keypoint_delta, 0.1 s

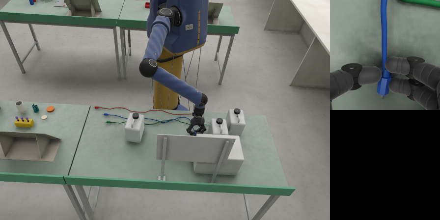R 319 1567 1243, 2 99 -11, 96 1 27, 6, tips 0 -16 157, 15 9 158, -15 15 160. Base. Camera 1577, 4 73 69, 100 -5 0

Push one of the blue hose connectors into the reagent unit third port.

R495457499516501500505499496t500514492i500490495m500486493 B500500500
